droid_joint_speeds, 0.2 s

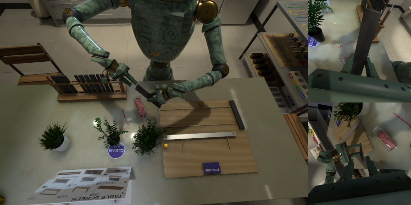R joints 90 37 -95 99 128 -56 -118, 464 -24 317, -4 68 -74, 5 -73 -68, 36. L joints 41 38 -50 99 104 -72 -28, 451 77 201, 6 -73 -68, -100 -8 0, 33. Torso joints 400. Base. Camera 899 243 1013, -46 -14 -88, -34 94 2

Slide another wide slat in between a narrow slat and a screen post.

[-0.12, -0.11, -0.04, -0.02, -0.20, 0.15, 0.02, 0.67, 0.00, 0.00, 0.00, 0.00, 0.00, 0.00, 0.00, 0.79, 0.000, 0.000, 0.000, 0.00]
